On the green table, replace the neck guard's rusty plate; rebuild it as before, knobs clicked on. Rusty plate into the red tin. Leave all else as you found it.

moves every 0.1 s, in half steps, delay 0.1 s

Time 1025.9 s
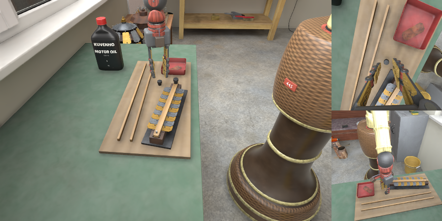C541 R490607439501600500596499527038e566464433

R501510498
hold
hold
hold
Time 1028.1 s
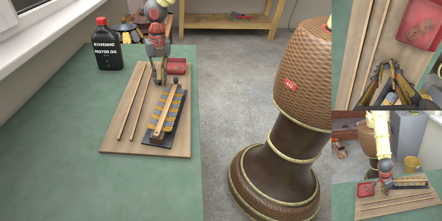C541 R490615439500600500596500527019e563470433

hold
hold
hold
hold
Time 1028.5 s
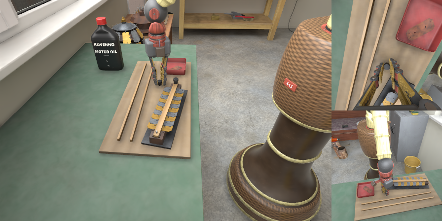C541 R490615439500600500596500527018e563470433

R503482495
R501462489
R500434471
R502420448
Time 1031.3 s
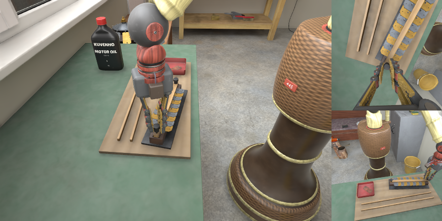C541 R490601355500600500596500527018e569469388

hold
hold
hold
R501496504
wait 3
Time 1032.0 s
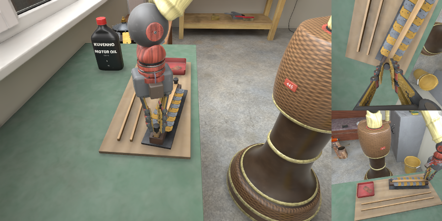C541 R490601355500600500596500527018e569469388

R503498503
R503500503
R503502503
R503504503
R503506503
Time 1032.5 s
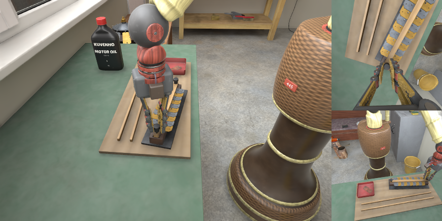C541 R490602355500600500596500527018e569469388

R503506503
hold
hold
hold
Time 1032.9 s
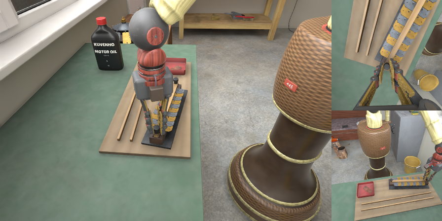C541 R490604356500600500596500527018e568470388

R502502501
R502508501
R503516503
R503526503
R503530503
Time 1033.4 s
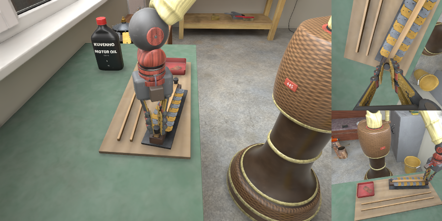C541 R490604356500600500596500527018e568471388

R503534503
hold
R505534503
hold
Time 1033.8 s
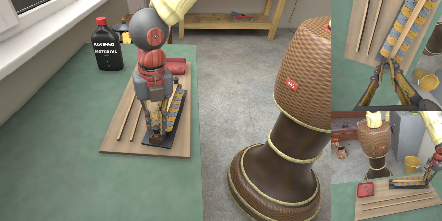C541 R490604355500600500596501527018e567472388

hold
hold
R505526503
R505518503
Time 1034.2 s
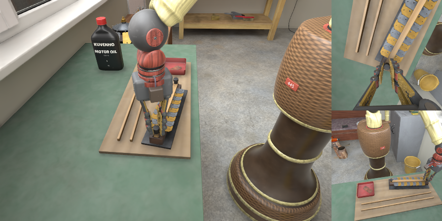C541 R490604355500600500596500527018e567473387

R505508503
R505500505
R505494503
R505490503
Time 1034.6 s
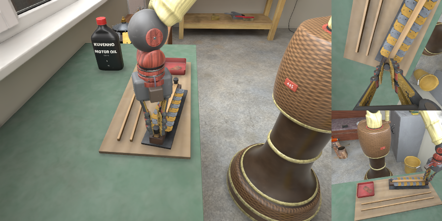C541 R490604355500600500596500527018e568472388

hold
hold
hold
hold
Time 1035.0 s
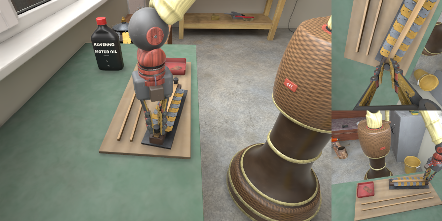C541 R490603355500600500596500527018e568470388

R503492503
R503488503
R503484503
hold
R501490502
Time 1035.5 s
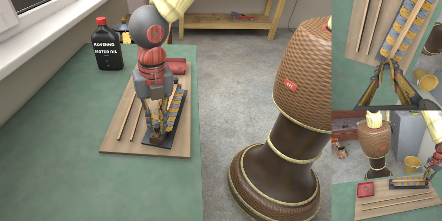C541 R490602356500600500596500527018e569469388

R501496502
hold
hold
hold
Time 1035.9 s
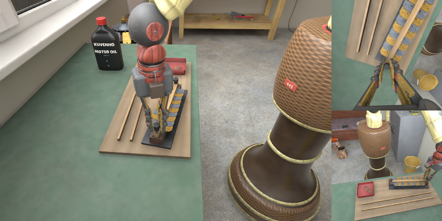C541 R490601356500600500596500527018e569469388

R503498503
R501500504
R501504502
R501504502
R502506501
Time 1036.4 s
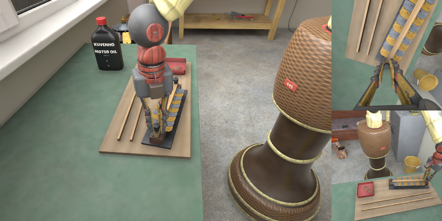C541 R490602356500600500596500527018e568470388

R503504503
R503502503
hold
hold
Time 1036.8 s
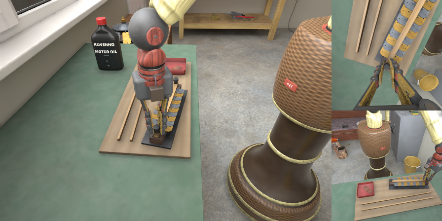C541 R490604356500600500596500527018e568470388

R503504503
R503510503
R503518503
R503526503
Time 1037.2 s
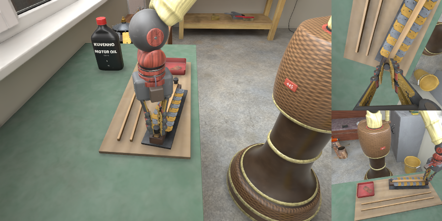C541 R490604356500600500596500527018e568471388

R503532503
R503538503
hold
hold
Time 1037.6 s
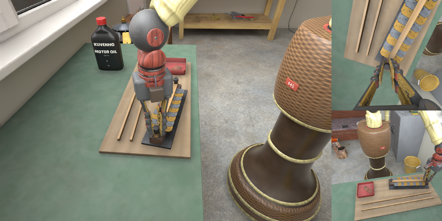C541 R490604355499600500596501527018e567473388

hold
R505532505
R505524505
R505516505
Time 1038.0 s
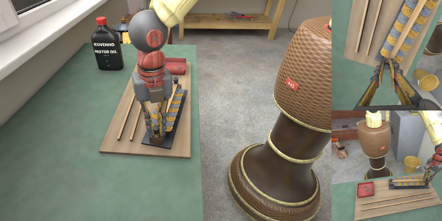C541 R490605355500600500596500527018e567473387

R505508505
R505502505
R505500505
hold
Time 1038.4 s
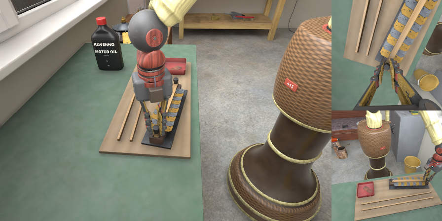C541 R490604355500600500596500527018e567472388

hold
R505496503
R505494503
hold
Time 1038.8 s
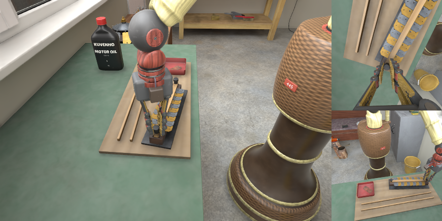C541 R490604355500600500596500527018e568471388

hold
hold
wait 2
R503490503
R503486503
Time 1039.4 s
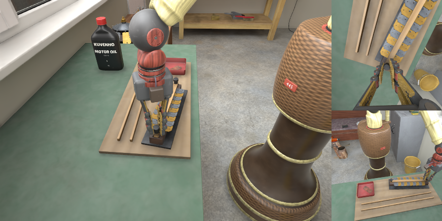C541 R490604355500600500596500527018e568470388

R503484503
R503484503
hold
hold
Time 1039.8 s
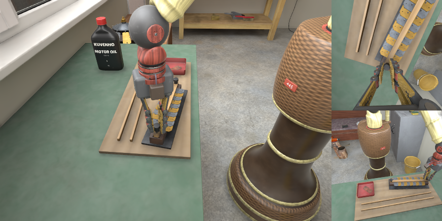C541 R490602356500600500596500527018e569469388

hold
hold
hold
hold
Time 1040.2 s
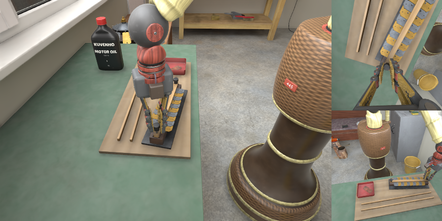C541 R490602356500600500596500527018e569469388

hold
R501500504
R501504504
R501506502
R502504501
R502504501
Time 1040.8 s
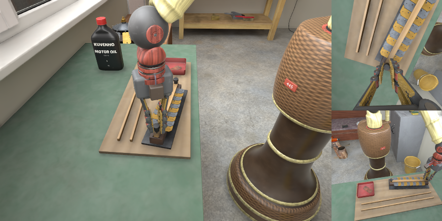C541 R490603356500600500596500527018e568470388

hold
R503500503
hold
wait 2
R503502503
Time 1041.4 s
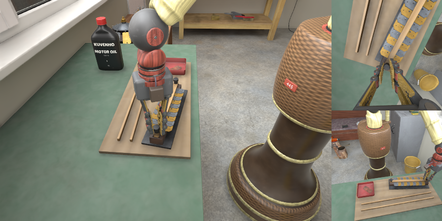C541 R490604355500600500596500527018e568470388

R503510503
R503518503
R503526503
R503532503
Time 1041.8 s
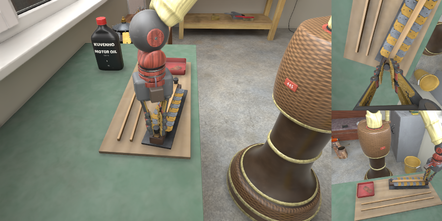C541 R490604355499600500596501527018e568471388

R503536503
hold
hold
R505532505
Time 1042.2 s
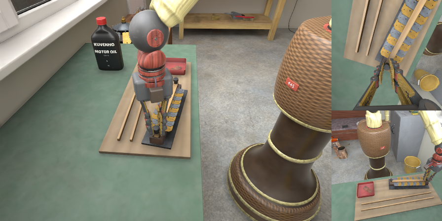C541 R490605355500600500596501527018e567473387

R505526505
R505516505
R505508505
R505504505
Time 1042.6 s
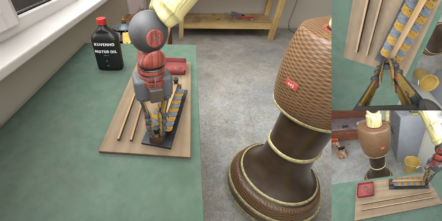C541 R490604355500600500596500527018e567473388

R505502505
hold
hold
R503508503
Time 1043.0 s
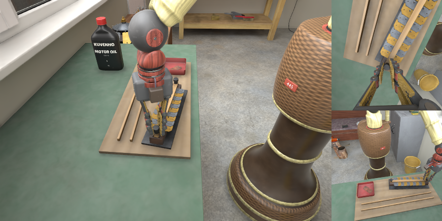C541 R490604355500600500596500527018e568471388

R503514503
R503524503
R505534503
R505540505
